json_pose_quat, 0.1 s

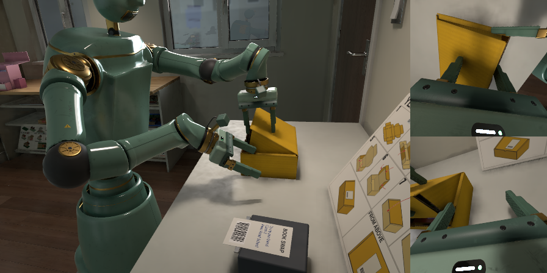R 599 -182 84, 85 22 -48, 19 -97 -11, 110. L 608 -55 129, 9 -1 -100, -100 0 -9, 65. Base. Camera 673 -885 440, -26 89 -37, 96 26 -6
{"right": {"position": [0.599, -0.182, 0.084], "rotation": [0.098, -0.857, -0.055, -0.502], "gripper": 0.110}, "left": {"position": [0.608, -0.055, 0.129], "rotation": [0.030, -0.705, 0.708, -0.034], "gripper": 0.065}, "base": [0.000, 0.000, 0.000]}

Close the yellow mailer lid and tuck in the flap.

{"right": {"position": [0.600, -0.182, 0.075], "rotation": [0.084, -0.863, -0.064, -0.495]}, "left": {"position": [0.609, -0.053, 0.121], "rotation": [0.051, -0.706, 0.704, -0.057]}}
